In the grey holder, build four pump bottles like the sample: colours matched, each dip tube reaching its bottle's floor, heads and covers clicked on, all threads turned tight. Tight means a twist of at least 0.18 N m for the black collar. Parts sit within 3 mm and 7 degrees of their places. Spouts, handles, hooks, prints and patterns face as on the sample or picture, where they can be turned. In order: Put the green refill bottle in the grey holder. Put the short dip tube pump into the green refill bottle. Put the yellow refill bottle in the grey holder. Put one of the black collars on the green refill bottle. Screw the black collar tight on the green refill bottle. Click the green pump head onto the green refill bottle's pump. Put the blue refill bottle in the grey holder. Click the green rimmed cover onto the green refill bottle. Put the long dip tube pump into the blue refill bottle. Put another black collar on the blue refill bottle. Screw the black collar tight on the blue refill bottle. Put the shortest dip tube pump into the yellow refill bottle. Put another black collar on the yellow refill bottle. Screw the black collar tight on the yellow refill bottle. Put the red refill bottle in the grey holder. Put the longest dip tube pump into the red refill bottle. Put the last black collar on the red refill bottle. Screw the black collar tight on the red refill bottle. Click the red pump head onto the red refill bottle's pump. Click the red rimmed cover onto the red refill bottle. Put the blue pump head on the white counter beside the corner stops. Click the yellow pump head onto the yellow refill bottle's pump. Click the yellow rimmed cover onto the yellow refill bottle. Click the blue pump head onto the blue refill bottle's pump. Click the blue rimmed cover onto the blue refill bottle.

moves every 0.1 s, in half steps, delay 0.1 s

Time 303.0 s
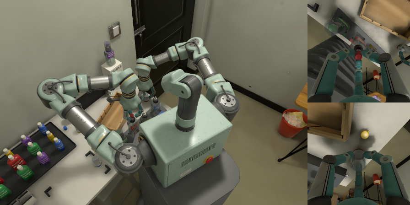C550 R482755478500600500561500580029t500478646i519511646m480512646e549672481 L470717414500600500448500585021t500518647i517490647m484491647e405651389

Rt500510496i489492496m510493496 Lt500499500i499501500m505503500
Lt500498499i497502499m501501499
Lt500487493i484510490m514508491
Lt500477487i472516480m525514481
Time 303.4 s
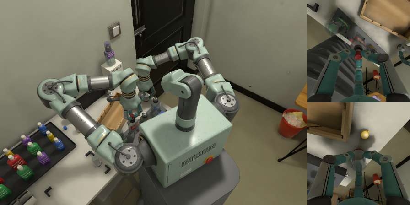C550 R482755478500600500561500580029t500478646i519511647m480512646e549672481 L470717414500600500448500585015t500515648i515491648m487493647e405651389

Lm525514482
hold
Li474517481
hold
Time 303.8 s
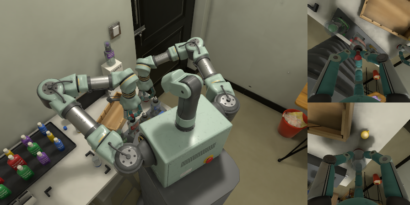C550 R482755478500600500561500580029t500478646i519511647m480512646e549672481 L470717414500600500448500585011t500512646i513492647m488494646e405652389

hold
L501498497500486500500
L501498497500472500500
L501498497500460500500
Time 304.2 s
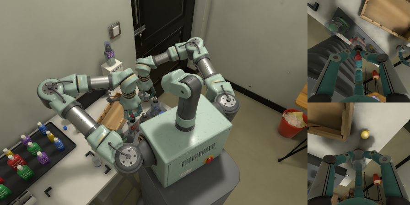C550 R482755478500600500561500580029t500478646i519511647m480512646e549672481 L470717414500600500445500583011t500512646i513492647m489494646e405652389

L501498497501458502500
L502498499501458502500
L502498499500460500500
L503496497500472500500i472515480m522514484
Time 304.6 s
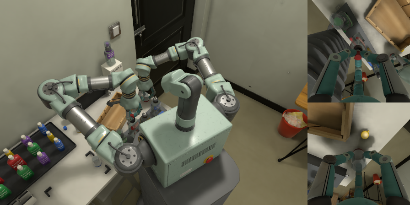C550 R482755478500600500561500580029t500478646i519511647m480512646e549672481 L470717414499600500428500569011t500513646i514493647m490493646e405653389

L501498497
L501498497500496500500
hold
Lt500477486i468516476m525517480
